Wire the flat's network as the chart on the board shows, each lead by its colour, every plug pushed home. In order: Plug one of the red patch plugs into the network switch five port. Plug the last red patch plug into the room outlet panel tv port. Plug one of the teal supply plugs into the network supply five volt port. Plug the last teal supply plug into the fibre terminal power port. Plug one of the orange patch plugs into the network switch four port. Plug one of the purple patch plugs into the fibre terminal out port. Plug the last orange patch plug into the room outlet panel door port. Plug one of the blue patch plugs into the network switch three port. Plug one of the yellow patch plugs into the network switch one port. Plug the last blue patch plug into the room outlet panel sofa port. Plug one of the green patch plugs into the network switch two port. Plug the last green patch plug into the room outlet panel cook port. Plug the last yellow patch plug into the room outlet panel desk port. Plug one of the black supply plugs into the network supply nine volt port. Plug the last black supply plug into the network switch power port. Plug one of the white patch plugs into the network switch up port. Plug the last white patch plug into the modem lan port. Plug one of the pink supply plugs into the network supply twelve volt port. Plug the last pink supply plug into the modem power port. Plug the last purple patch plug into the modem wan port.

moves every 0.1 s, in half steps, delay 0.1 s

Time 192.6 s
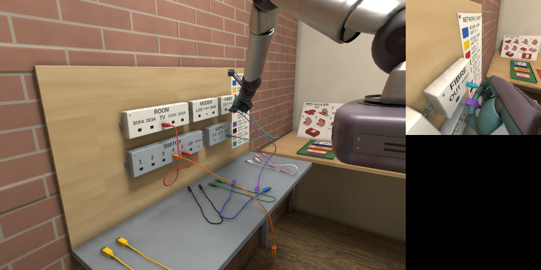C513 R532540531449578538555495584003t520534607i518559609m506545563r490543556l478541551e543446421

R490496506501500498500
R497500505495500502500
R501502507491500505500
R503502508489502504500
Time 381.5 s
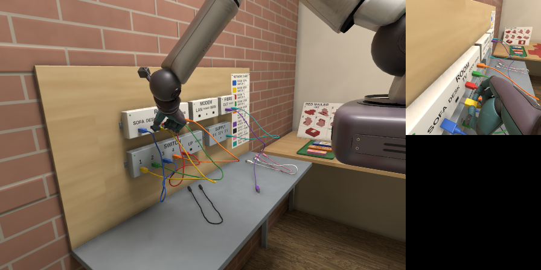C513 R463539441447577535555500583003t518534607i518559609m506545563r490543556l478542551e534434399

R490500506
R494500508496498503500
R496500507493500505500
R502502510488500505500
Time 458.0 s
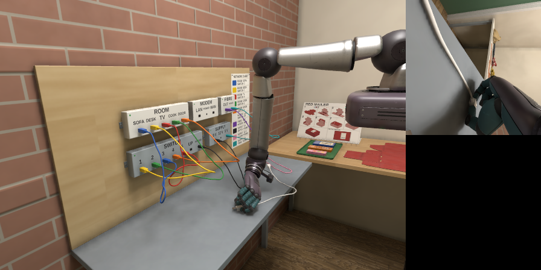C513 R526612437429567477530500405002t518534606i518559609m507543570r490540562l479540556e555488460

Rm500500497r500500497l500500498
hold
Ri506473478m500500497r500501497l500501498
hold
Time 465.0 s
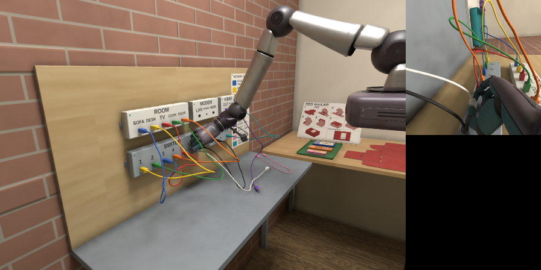C513 R488570480438569536448498415004t518533607i519558608m507545563r490543556l478542551e569454471

R491496509
hold
hold
hold
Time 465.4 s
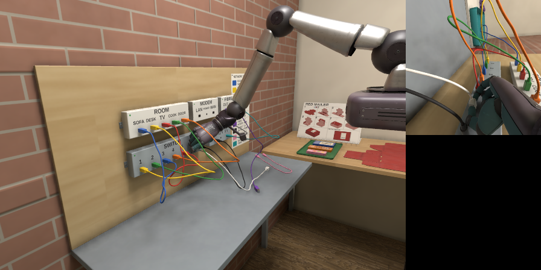C513 R487570481438570536448499415004t518533607i519558608m507545563r490543556l478542551e569454471

R496498505
hold
hold
hold
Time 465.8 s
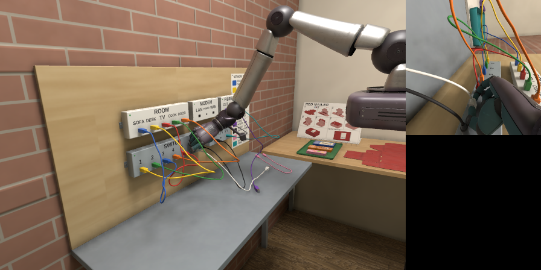C513 R487570481438570536448499415004t518533607i519558608m507545563r490543556l478542551e569455471

R498498504t501521488i504479485
R501496503t500508497i501492496
R502496501t500499500i500501500
Rt500497500i500503500
R505498498501504503500t500494502i500505500
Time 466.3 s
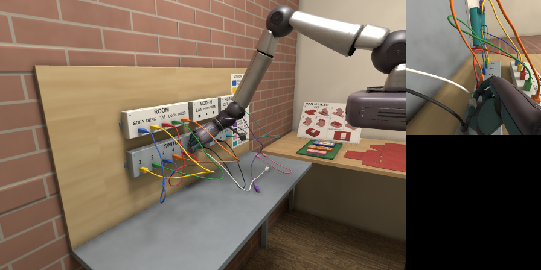C513 R487570481438570536448499415005t518532607i519559608m507545563r490543556l478542551e569454471

R509498495501508503500t499491501i499509500m500499505r500498503l500498504
R519500489503512504500t499491501i499507500m500499506r500497504l500499503
R525502485504514502500t500493499i499503499m500500506r500498506l501498506
R531504482505514503500t501495498i499501500m500500506l501499504
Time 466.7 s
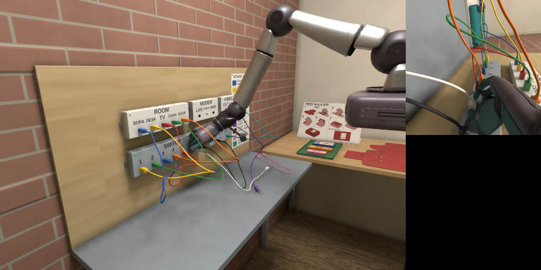C513 R488570480439569539445499417015t516526608i518567608m507544568r490540560l478540554e569453470

R531504482505514503500m500499505l500500503
R524502487r500500502l500500502
Rt501499499m500500502r500500502
Rt501503501r500500502
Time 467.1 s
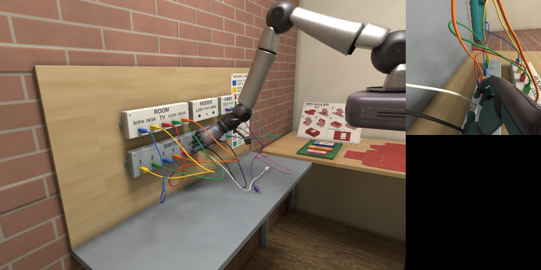C513 R492571478441567545439500421018t517522606i517567608m507543573r490540564l478539558e568451468

R504498500500502500500t500504501r500500502l500500501
Rt500504501
hold
hold
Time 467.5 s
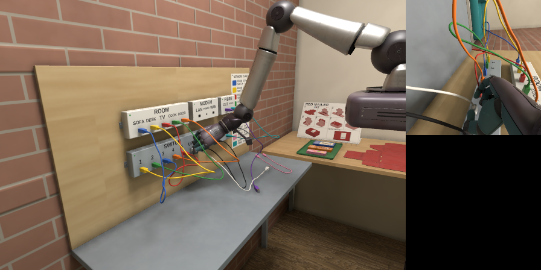C513 R492571478441567546439500421014t517526607i517567608m507544574r490540566l478539559e568451468

R503500499t500504500i501495500
R502502501
Ri500495500
Rt500502500i500495500
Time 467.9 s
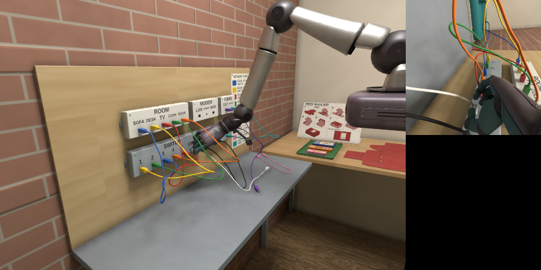C513 R492571478441567546439500421008t517530607i518562608m507544574r490540566l478539559e568452468

Rt500502500i500495500
Rt500503500i501495500
R502498501t500503500i501495500
R501498503t500504500i501495500
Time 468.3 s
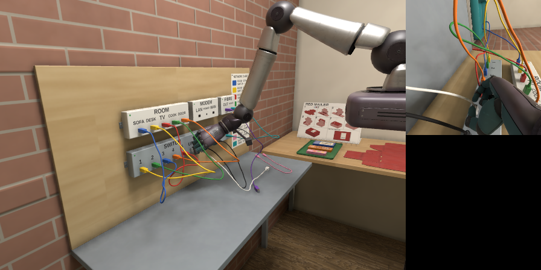C513 R492571478441567546439500421002t517533607i519556608m507544574r490540566l478539559e568452468

Rt500504500i500495500
Ri500495499
Rt500502498i500496498
Rt501509494i502490493m500500497r500500498l501500498
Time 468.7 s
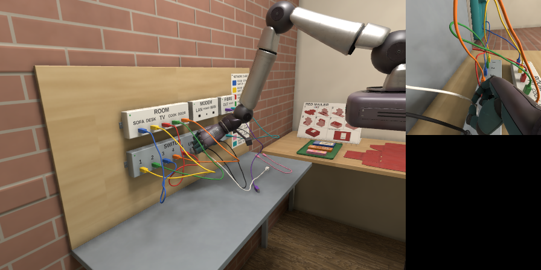C513 R492571478441567546439500421000t517535607i519553609m507544574r490540566l478539559e568452468

Rt502516490i503485489r500500497
R502498501t502517490i503484488m500500497r500500497l501500497
Rt502512494i502489493m500500497r500500497
Rt501509496i501491495m500500497r500500497l501500498
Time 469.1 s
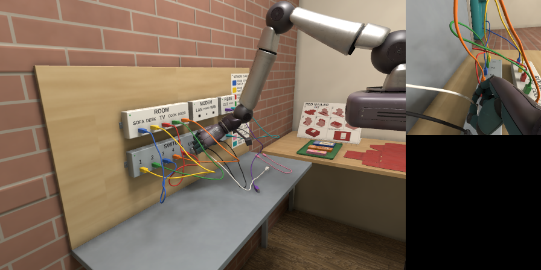C513 R492571478442567546438500421000t518537605i519551607m507544570r490540562l479539556e568452468

R496496500t501507497i501493496m500500497r500500497l501500498
R492496503t501508497m500500497r500500497l500500498
R485496508t501510495i501491494m500500497l500500498
R483498512t501512494i499490493m500500497r500501497l500500498
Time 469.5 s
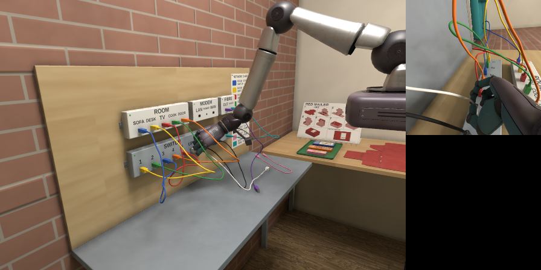C513 R491571478442567546438500421000t518537605i522550607m507544566r490540559l479539554e568452468

R479496516t501513494i500488493m500500497l500501498
R474496521t501515493i502487492m500501498
R473496523t502516492i503486491m500501498r499501499l500501499
R473496524l500501499
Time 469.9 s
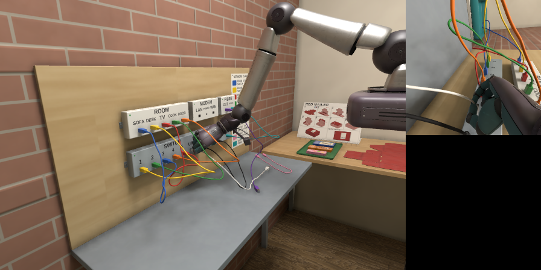C513 R490571478442567545439500421000t519538603i520550605m507545563r490541557l479540552e568453468

Rr500501499
R475494524t501515495i503486494r500502499l500501499
hold
hold
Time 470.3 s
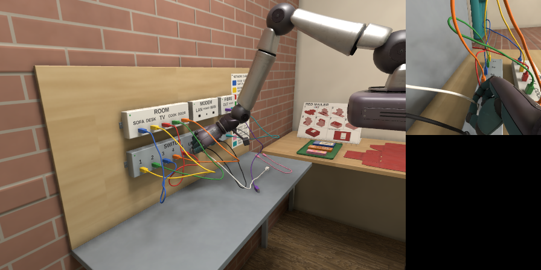C513 R490571478442567545439500421000t519538602i520550604m507545562r490543556l478542551e567454468

hold
R474494525
R471494528
hold
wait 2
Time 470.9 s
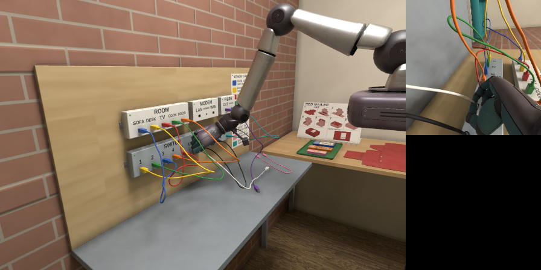C513 R489572479442567546439501421000t519537603i520550604m507545562r490543556l478542551e567454468

hold
hold
hold
R484490519i503487494
R489494513t500509498i501494498m500500502r500499502l500499501
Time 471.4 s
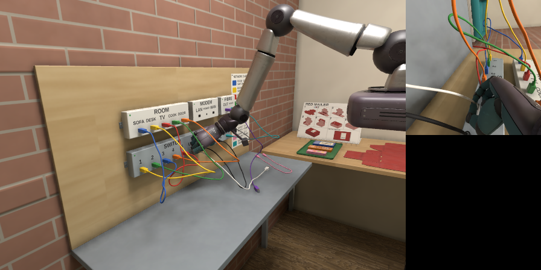C513 R489572479442567546439501421000t519537603i520550604m507545562r490543556l478542551e567454468

R495496506t499497503i499508502m500499507r500499504l501499503
R499498502500500500500t498491502i497518503m499500507r500498508l501498507
R500498500t498487504i497519503m499499509r500499505l500499505
R503498499t497487503i497517503
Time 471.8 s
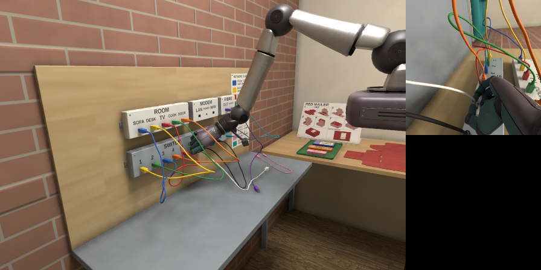C513 R488572479441567546439500421007t519532604i518565607m506544571r490541563l479540557e567454468

R515490492t497488504i499507501r500500502l500500502
R527478482t498494502i499505501
R543468472t498495501i499504501r500500502e518460495
R558462468499500502500i500501500l501500501e521452493
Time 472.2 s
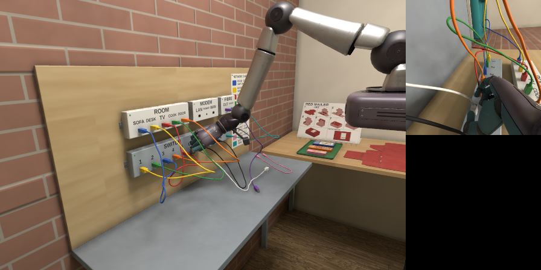C513 R491570477442567546439501421021t516522607i517572608m506543574r490541565l478540558e568450467

R576462466t500502500i500498500r500499501e526448492
R593464467i500497500r500499501e529448492
R611470467e531450495
R626476465500502500500t501502499
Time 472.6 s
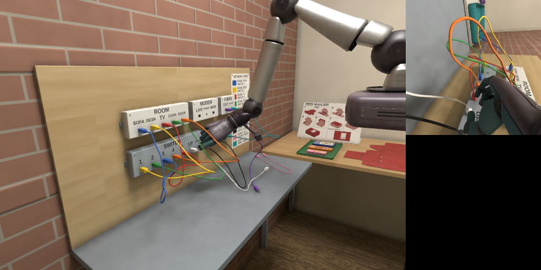C513 R504564472441567546439500421018t516524607i517570608m506543574r490540566l479540559e572442466

R634484462500506500500
R636490457500512500500
R636498453500524500500
R634506452500536500500
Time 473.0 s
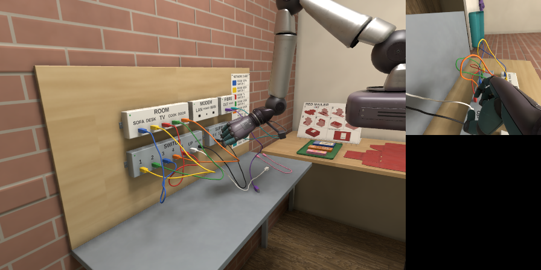C513 R524562465443567548435499424016t517525606i517569608m506543574r490540566l479540559e575438465

R633516455500544500500
R633526464501548498500
R630536483501548498500
R625544503501548498500
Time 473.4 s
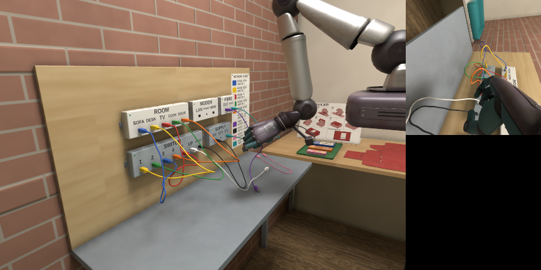C513 R545566460456567560418499442016t517525606i517569608m506543574r490540566l479540559e570445465

R614552526503548499500
R604556546503550499500
R594560563503550499500e505612567
R587562573500550500500
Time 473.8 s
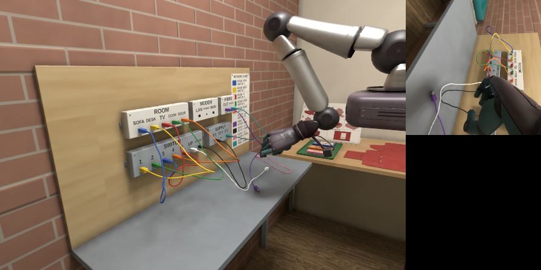C513 R562574465474567570406500465016t517525606i517569608m506543574r490540566l479540559e567463473

R582564579500548500500
R581564581500548500500
R575564583500548500500
R574564587500550500500
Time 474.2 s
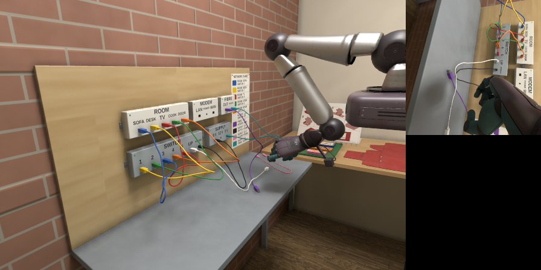C513 R575584478493567574400500491016t517525606i517569608m506543574r490540566l479540559e572477484

R565564591500550500500e555552556
R558562597500548500500e559540553
R545564609500548500500e560524551
R533562620500548500500
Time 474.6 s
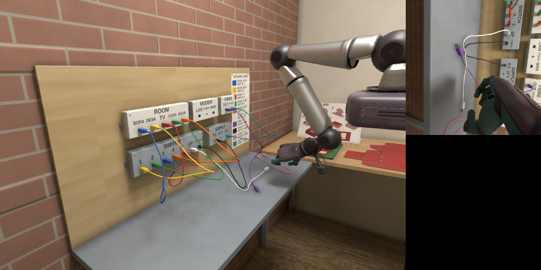C513 R585594493512567573401500517016t517525606i517569608m506543574r490540566l479540559e581484492

R509556629500546500500
R486548626500540500500
R463532613500528500500
R449520595e507486503
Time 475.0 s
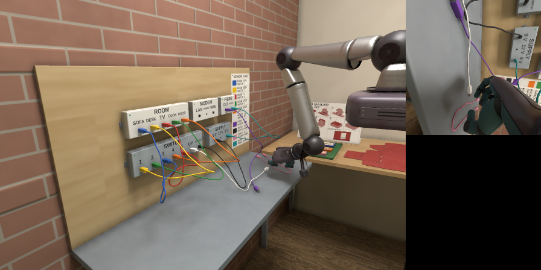C513 R585603512528567569408500538016t517525606i517569608m506543574r490540566l479540559e586483496

R444508575e505482503
R448504557
R463500535
R480498519
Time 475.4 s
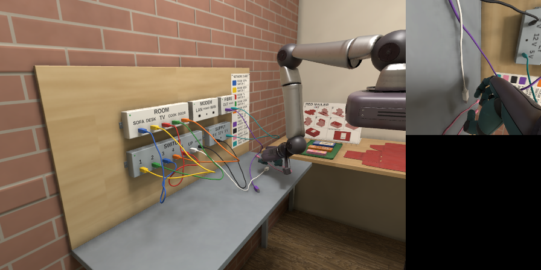C513 R577604523530567568409500541016t517525606i517569608m506543574r490540566l479540559e587481496

hold
hold
hold
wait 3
R501500498
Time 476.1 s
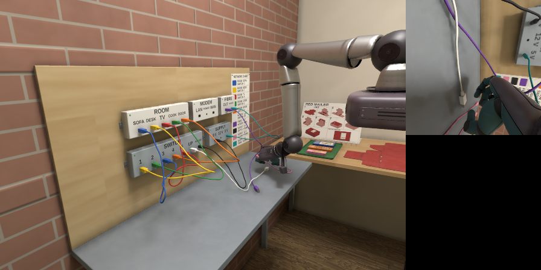C513 R576604524530567568409500541016t517525606i517569608m506543574r490540566l479540559e587481496

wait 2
R497510501500510500500
R491520505500520500500
R488530506500526500500
R488534506500524500500
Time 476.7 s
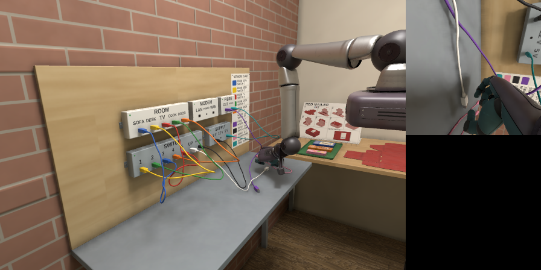C513 R575606524534567566411500546016t517525606i517569608m506543574r490540566l479540559e586482496

R495532502500518500500
R497528501
hold
hold
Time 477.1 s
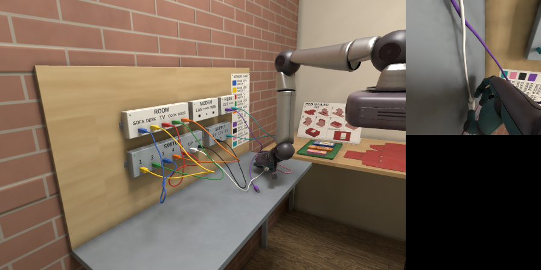C513 R574611525540567562416500554016t517525606i517569608m506543574r490540566l479540559e584488495

hold
hold
R503500499
hold
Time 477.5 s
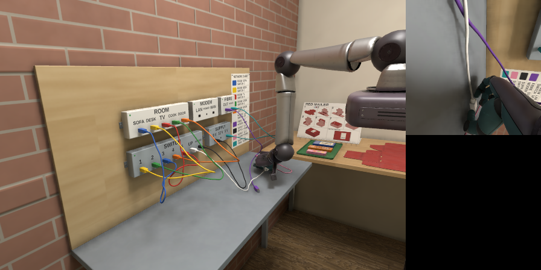C513 R574612525540567562416500554016t517525606i517569608m506543574r490540566l479540559e584488495

Rt501503500i501495500
hold
Rt500503500i501495500
Rt500502500i501495500
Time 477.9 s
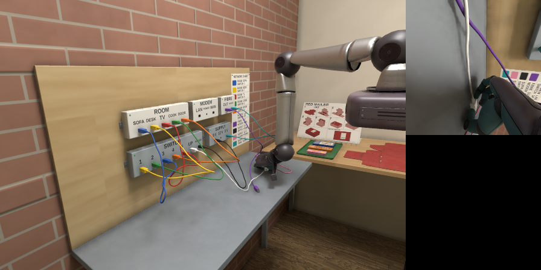C513 R574612525540567562416500554011t518528606i518565608m506543574r490540566l479540559e584488495

Rt499502500i500495500
Rt500503500i500495500
Rt500503500i500495500
Rt500503500i500494499
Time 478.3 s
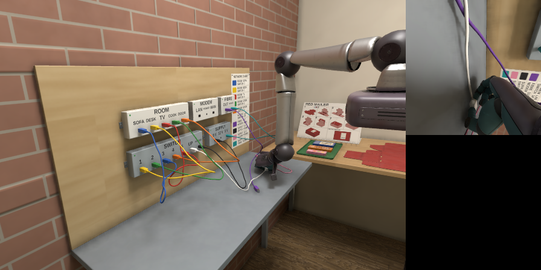C513 R574612525540567562416500554005t517531606i518560608m506543574r490540566l479540559e584488495

Rt500501500i500499499
Rt501509495i502490494m500500499r500500499l500500499
Rt502519489i504482487m500500497r500500497l500500497
Rt502516491i504484489
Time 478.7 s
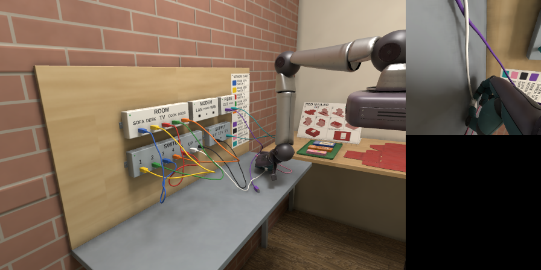C513 R574612525540567562416500554003t517533606i518558608m506543573r490540565l479540558e584488495

Rt501511494i502487493m500500497r500500497l501500498
Ri502488493m500500497r500500497l501501498
Rm500500497l500501498
Rm500500497r500500497l500500498
Rm500500497l500500498
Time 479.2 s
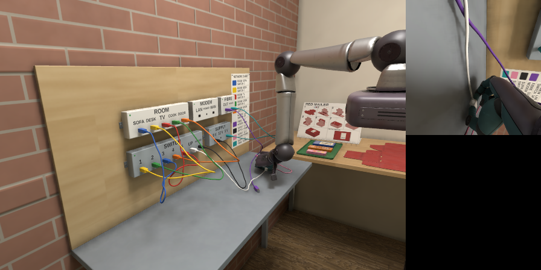C513 R574612525540567562416500554003t518533606i518559608m506543568r490540560l479540554e584488495

Rm500500497r500501497l500501498
hold
Rt501508496i502490494l500500499
Rt500503499i500497499r500499501l500499500
Rt500499500i500501500m500500501l500499501
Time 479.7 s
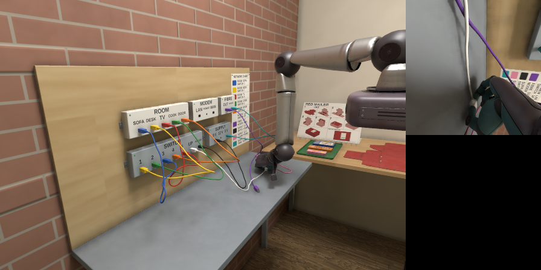C513 R574612525540567562416500554003t518533606i518559608m506543565r490540558l478541552e584488495

Rt500496500i500503500
Rt500495501i499504500
hold
Rt500500499i499503500m500500501r500500501
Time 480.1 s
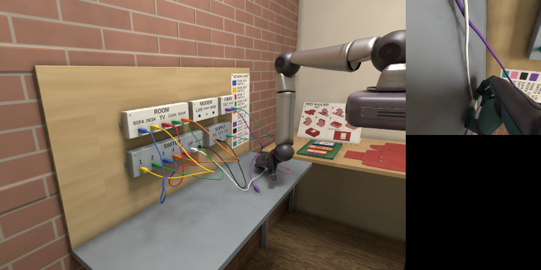C513 R574612525540567562416500554009t517529607i518563609m506543566r491540559l478540553e584488495

hold
Rt500501499l500500501
Rm500500504r500500503l500500503
Ri500500499m500500506r500501504
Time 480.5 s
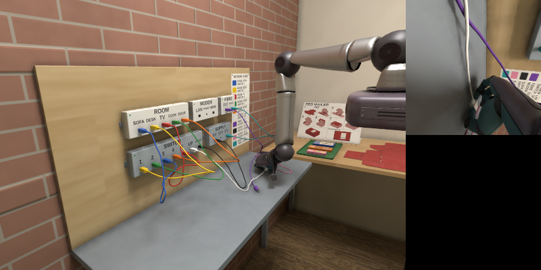C513 R574612525540567562416500554009t517529606i517565608m506543567r491540560l478540554e584488495

Rl500500503
Rt500500501r499501503
Rm500500502l500500502
Rr500500502
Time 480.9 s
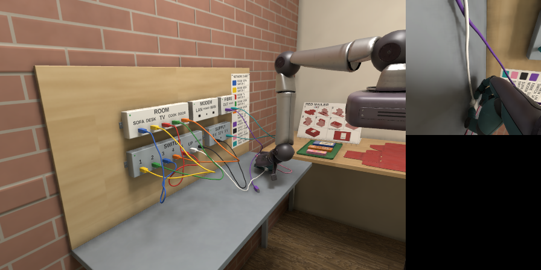C513 R574612525540567562416500554009t517529606i518565608m506543573r490541565l478540558e584488495

Rt500505500i501495500l501499502
Rm500501501
Ri500495500
Rt500499500i499500500
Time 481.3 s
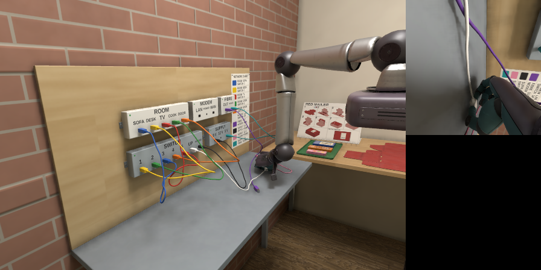C513 R574612525540567562416500554004t517533607i518561608m506544574r490541566l479539559e584488495

Rt501507495i502491495m500500499r500500499l500500499
Rt502518489i504482488m500500497r500500497l500500497
Rt503524484i505477483
R501498498m500500497r500500497l501501497
Rt504526483i505476483m500500497r500500497
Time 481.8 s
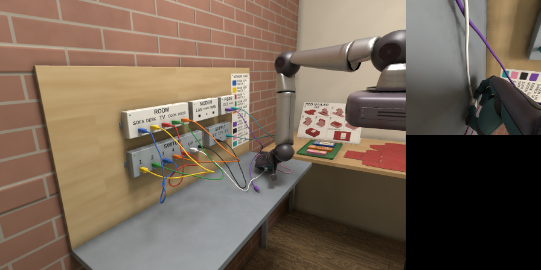C513 R574612525540567562416500554003t518534606i519560607m506544571r490540563l479539557e584488495

Rm500500497l501501498
Ri505475482m500500497r500500497l500500498
hold
Rt503526481m500500497r500501497l500500498
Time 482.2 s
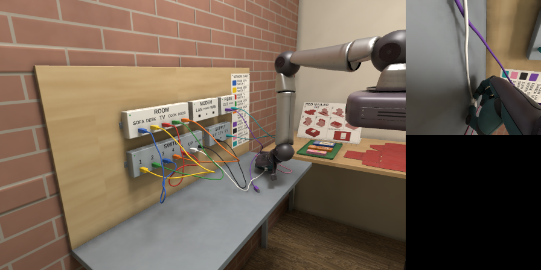C513 R574612525540567562416500554002t518534607i519559608m506544567r491540559l479540554e584488495

hold
Rm500500497r499501498l500501498
R503496499
R507484495500496500500
R513470486500492500500i506475480m500501499r500501499l500501499
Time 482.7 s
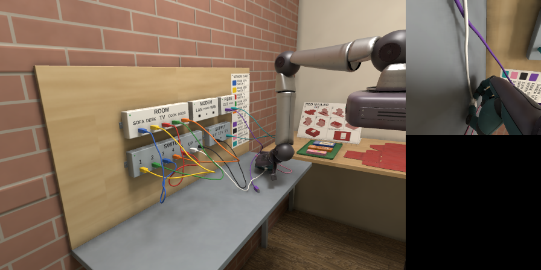C513 R574612524540567562416500554002t518534607i519560608m506544564r490541557l478541551e584488495

R522462468500484500500
R529460450500474500500e504472502
R532456429500466500500e499476497
R529448416500458500500e493474492
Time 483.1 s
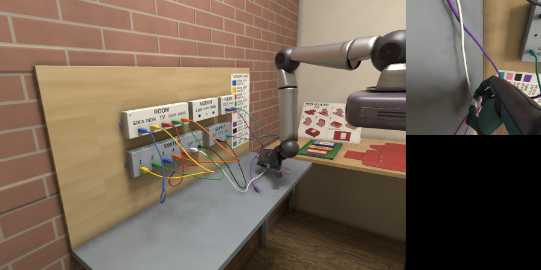C513 R577606520534567566411500546003t518534607i518560608m506545563r490542556l478542551e584483495

R518438409500454500500e488468488
R504430404500452500500
R489426408500452500500
R480424413500452500500
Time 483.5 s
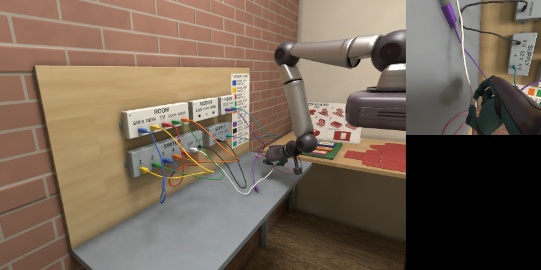C513 R579597506517567572403500523003t518534607i518560608m506545563r490542556l478542551e582477492

R472422420500454500500
R466420424500454500500
R461418428500454500500
R456414430500452500500
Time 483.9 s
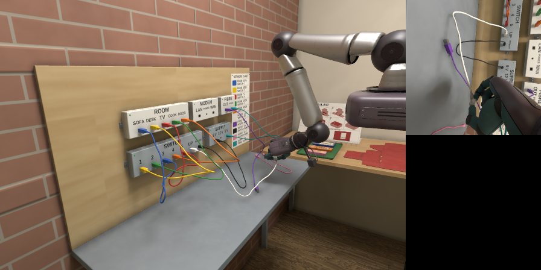C513 R573585494499567574400500498003t518534607i518560608m506545563r490542556l478542551e577467486

R448406433500452500500e495394446
R440396435500452500500
R435392442500452500500
R430390446500452500500
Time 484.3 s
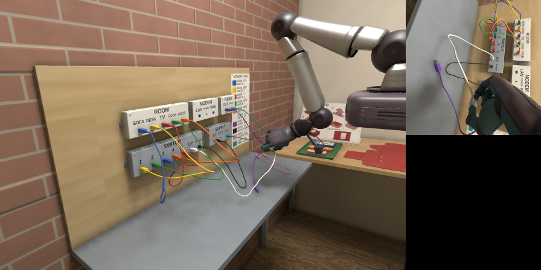C513 R564570483480567572404501473003t518534607i518560608m506545563r490542556l478542551e577449477

R428390452499454502500
R425390457499454502500
R420392463500454500500
R412396471500454500500
